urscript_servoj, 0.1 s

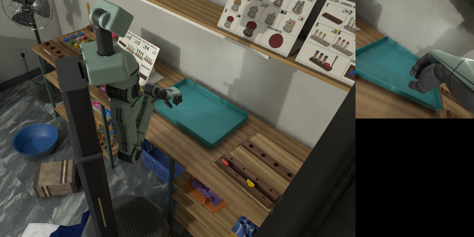R joints -46 -6 141 -20 -88 18, 415 268 181, 20 7 -98, 92 34 21, 16, tips 19 38 149, 31 74 150, 8 74 150, -13 48 80. Torso joints 661. Base. Camera -116 -1086 1400, 28 68 -68, 93 -36 3
servoj([-0.8084, -0.1065, 2.4551, -0.3405, -1.5421, 0.3191])
rq_move(219)
set_thumb([0.019, 0.038, 0.149])
set_index([0.031, 0.074, 0.150])
set_middle([0.008, 0.074, 0.150])
set_ring([-0.013, 0.048, 0.080])
set_torso([0.661])
set_base([0.000, 0.000, 0.0000])

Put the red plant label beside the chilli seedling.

servoj([-0.6864, -0.1400, 2.4493, -0.2528, -1.4790, 0.2444])
set_base([0.000, 0.000, -0.0002])
